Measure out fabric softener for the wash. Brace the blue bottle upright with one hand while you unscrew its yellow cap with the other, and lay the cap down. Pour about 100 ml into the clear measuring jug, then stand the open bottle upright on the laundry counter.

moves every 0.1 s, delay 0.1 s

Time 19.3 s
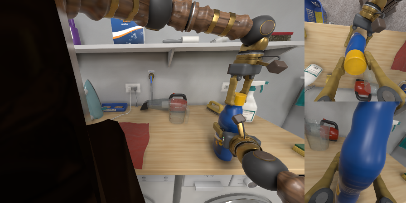C520 R578565343530516594595501469063e555534217 L576536340500600500410500456047e498466336

L497498499501424500500
L497498499501424500500
L497498499501424500500
L497498499501424500500
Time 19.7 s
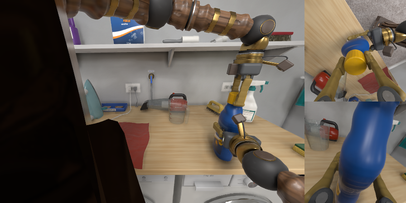C520 R578565343530516594595501469063e555534217 L576535340500600500472500404047e498465335

L497498499501424500500
L497498499501424500500
L497498499501424500500
L497498499501424500500
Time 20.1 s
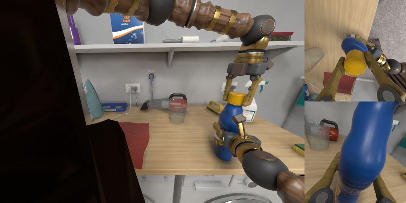C520 R578565343530516594595501469063e555534217 L576535339500600500543500410047e498463335

L497498499501424500500
L497498500501424500500
L497498500501424501500
L497498500501424501500
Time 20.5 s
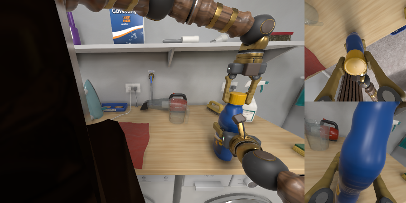C520 R578565343530516594595501469063e555534217 L576535339500600500598500481047e499460334

L497498500501424501500
L496498500501424501500
L496498499501427501500
R497493495 L496497499501440501500
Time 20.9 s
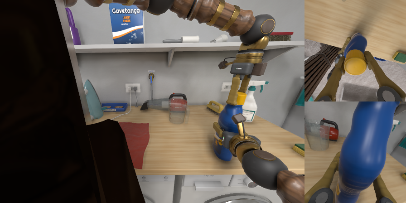C520 R578565344530516594595501469063e555533218 L576535340501600500580500560047e499457332

L497496499500456501500
L497497499500473500500
hold
hold
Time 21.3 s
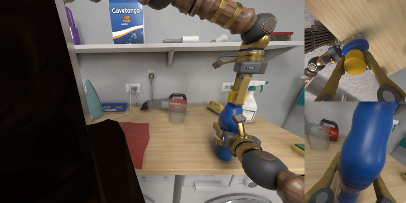C520 R578565343530516594595501469063e555534217 L576534340500600500544500590047e500455331

hold
hold
hold
L497493499
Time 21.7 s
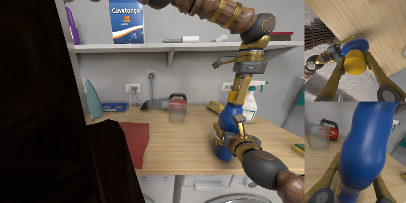C520 R578565343530516594595501469063e555534217 L576534340500600500541500591047e500455331

L497487499
L495478499501501500500
L490471499500503500500
L480469501500506500500
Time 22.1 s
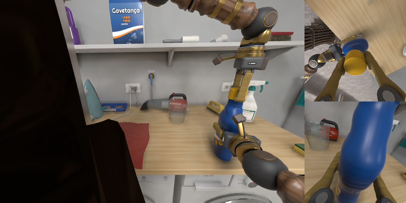C520 R578565343530516594595500469063e555534217 L576530340500600500542500591047e499453330

L469472502500510500500
L458486504500515500500
L452502504500519501500
L452523504500522501500
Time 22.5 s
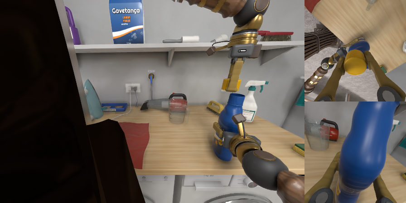C520 R578565343530516594595501469063e555534217 L569523340501600500550500587047e491447333

L456539503500524501500
L461552502500525500500
L466560501500525500500
L469565501500525500500
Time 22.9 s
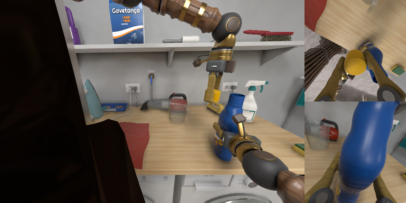C520 R578565343530516594595501469063e555534217 L554535342500600500573500569047e480450340

L470567501500525500500
L470567501500525500500
L470567501500525500500
L470567501501525500500
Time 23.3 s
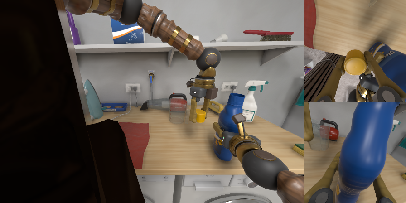C520 R578565343530516594595501469063e555533217 L545557343500600500589501546047e477459344

L471566501501525500500
L473562501501523499500
L476555501500520499500
L481546501500515499500
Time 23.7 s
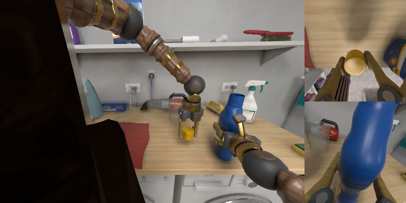C520 R578565343530517594595501469063e555533217 L537578343499600500598500521047e477470346

L487536500500510500500
L492527499
L495519499
L496512499
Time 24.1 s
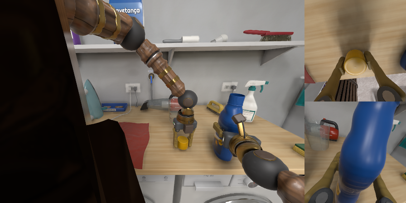C520 R578565343530517594595501469063e555533217 L534590344500600499599500510047e479478346

L497507499
hold
hold
hold
